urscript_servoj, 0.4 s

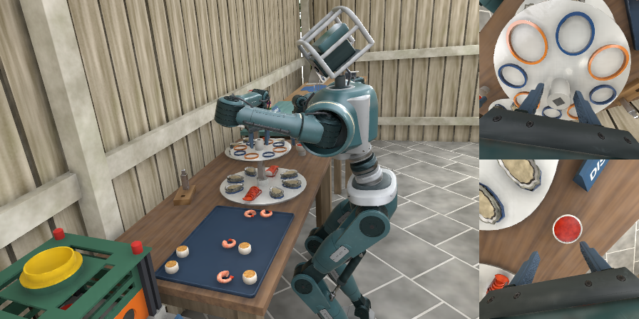R joints 83 99 -91 135 -95 82 -100, 276 -377 869, 1 1 -100, -70 -71 -2, 78. L joints 108 22 -94 116 -82 77 -133, 364 -4 981, 14 -15 -98, 73 68 0, 58. Torso joints 335. Base. Camera -142 1332 1446, 39 -85 -35, -92 -38 -10
servoj([1.4486, 1.7300, -1.5943, 2.3491, -1.6508, 1.4398, -1.7380]) # right
rq_move(74) # right
servoj([1.8874, 0.3887, -1.6321, 2.0302, -1.4351, 1.3505, -2.3224]) # left
rq_move(121) # left
set_torso([0.335])
set_base([0.000, 0.000, 0.0000])

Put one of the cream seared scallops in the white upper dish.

servoj([1.9160, 0.3896, -1.5966, 2.0106, -1.3868, 1.3851, -2.3393]) # left
